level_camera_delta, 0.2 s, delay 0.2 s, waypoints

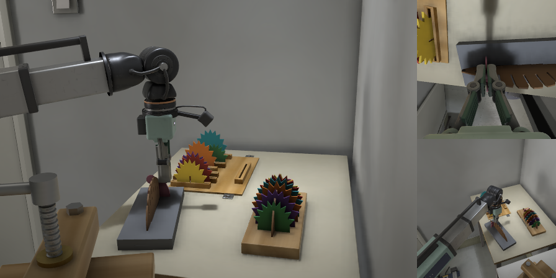R -103 330 862, 0 100 -2, -4 -2 -100, 2. Base. Camera 401, -1 28 96, 100 3 0

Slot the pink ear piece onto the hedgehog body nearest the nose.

R500498500500500500498 B501500500
